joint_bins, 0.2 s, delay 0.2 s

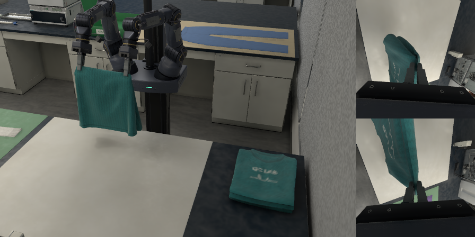R joints -40 42 -42 54 4 67 -83, 648 -115 425, 45 0 -89, 89 0 45, 7. L joints -22 37 -3 55 -26 69 110, 649 122 425, 45 -1 -89, 89 0 45, 6. Torso joints 573. Base. Camera 2052 734 1128, -82 -21 -53, -25 97 0

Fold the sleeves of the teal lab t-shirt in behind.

135 135 131 122 130 110 127 10 130 136 126 122 125 110 128 10 128 128 128 128
